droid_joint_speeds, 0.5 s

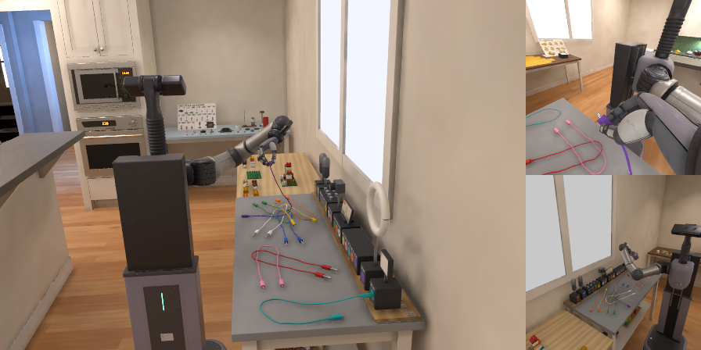R joints 84 19 -122 107 -152 108 -62, 63 -426 1152, -65 -16 -74, -24 97 0, 7, tips 14 30 104, 15 51 106, 3 49 104, -10 44 101. Torso joints 751. Base. Camera -1514 -333 1582, 96 -4 -29, -5 -100 -4

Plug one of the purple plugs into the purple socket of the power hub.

[0.09, 0.00, -0.17, 0.18, 0.03, -0.51, -0.35, 1.00, 0.000, 0.000, 0.000, 0.000, 0.000, 0.000, 0.000, 0.000, 0.000, 0.000, 0.000, 0.000, -0.009, 0.000, 0.000, 0.000]
